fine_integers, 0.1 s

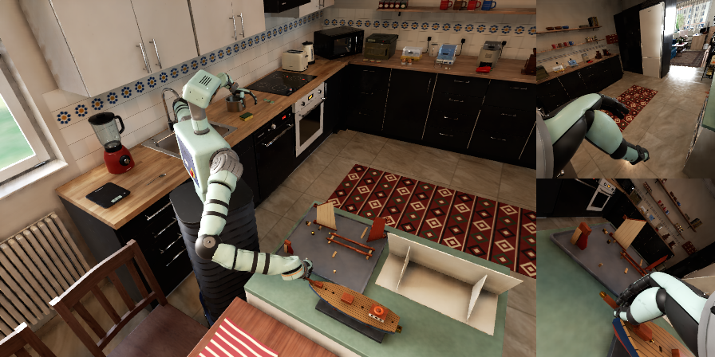R 139 -560 107, 5 2 -100, 92 38 6, 2, tips 13 31 105, 20 45 106, 5 46 105. L 401 402 437, 0 -57 -82, -100 0 0, 62, tips 13 -2 105, 20 -77 106, 5 -77 106. Base. Camera -304 -1223 1164, 35 73 -58, 88 -48 -7
13880,-56034,10657,17294,25824,707,171,1312,3132,10471,1975,4526,10569,522,4600,10545,40103,40184,43701,18719,-18800,5915,6220,1294,-204,10456,1956,-7687,10572,506,-7680,10552,0,0,0

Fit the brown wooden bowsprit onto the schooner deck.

13962,-56382,10705,17190,26027,785,0,1604,4928,9772,1771,3605,10187,507,3645,10056,40099,40173,43703,18717,-18793,5909,6252,1302,-154,10504,1955,-7702,10571,504,-7694,10553,1,1,1
